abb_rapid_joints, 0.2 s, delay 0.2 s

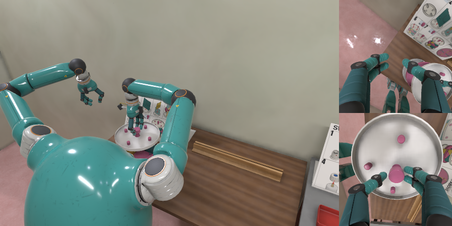R joints 112 20 -83 76 105 -85 74, 434 91 1001, -2 -3 -100, 100 7 -2, 36, tips 0 -27 145, 12 26 147, -12 26 147. L joints 83 89 -52 114 -90 90 -16, 465 338 1096, 33 7 -94, 43 -90 9, 29, tips 0 24 146, 12 -22 146, -12 -22 147. Torso joints 478. Base. Camera -431 -471 1753, 77 34 -55, 39 -92 -3
T_ROB_R: MoveAbsJ [112.0,20.2,-83.4,76.0,105.1,-85.4,73.7], vmax, fine, tool0;
T_ROB_R: g_MoveTo 35.8;
T_ROB_R: Set_thumb [0.0,-27.2,145.4];
T_ROB_R: Set_index [11.5,25.9,146.7];
T_ROB_R: Set_middle [-11.5,25.6,146.9];
T_ROB_L: MoveAbsJ [82.7,88.5,-52.0,114.4,-90.3,90.0,-16.4], vmax, fine, tool0;
T_ROB_L: g_MoveTo 28.9;
T_ROB_L: Set_thumb [0.0,23.6,145.6];
T_ROB_L: Set_index [11.5,-22.3,146.5];
T_ROB_L: Set_middle [-11.5,-22.4,146.8];
Set_torso [477.9];
Set_base [0.0,0.0,0.0];

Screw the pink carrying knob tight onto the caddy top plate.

T_ROB_R: MoveAbsJ [109.9,20.0,-80.6,76.0,102.4,-87.5,24.3], vmax, fine, tool0;
T_ROB_R: g_MoveTo 35.6;
T_ROB_R: Set_thumb [0.0,-27.3,145.3];
T_ROB_R: Set_index [11.5,26.0,146.6];
T_ROB_R: Set_middle [-11.5,25.4,146.8];
T_ROB_L: MoveAbsJ [82.6,88.4,-52.0,114.3,-90.4,90.0,-16.4], vmax, fine, tool0;
T_ROB_L: g_MoveTo 29.0;
T_ROB_L: Set_thumb [0.0,23.7,145.9];
T_ROB_L: Set_index [11.5,-21.8,146.6];
T_ROB_L: Set_middle [-11.5,-22.7,146.9];
